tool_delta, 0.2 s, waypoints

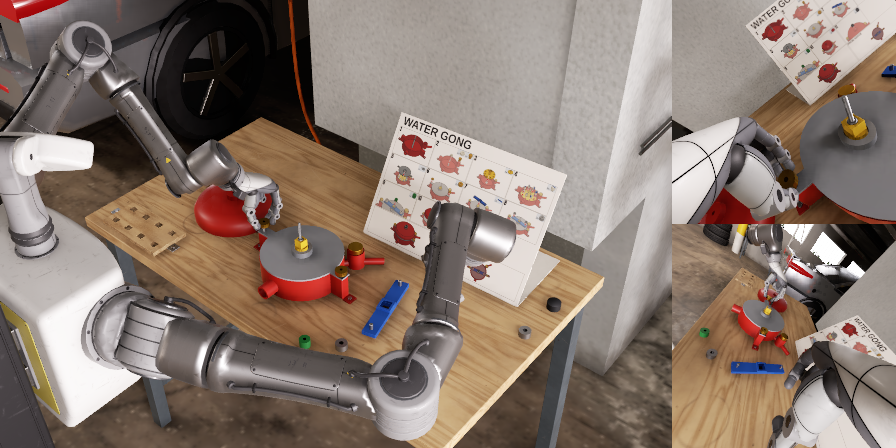R 164 1099 1180, 0 100 0, -43 -1 90, 24, tips 15 23 122, 17 78 124, 7 47 80, -11 44 72. L -206 1181 1514, 0 100 -2, -73 -1 -69, 21, tips 15 -30 134, 26 -67 135, 7 -69 135, -11 -46 64. Base. Camera 1273, -2 62 78, 100 3 0

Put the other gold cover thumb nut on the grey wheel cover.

R500500500t499500500i500500500m500500500r500500500 L499500508500501500485t500494499i499504499m500503499r500500500 B500500500
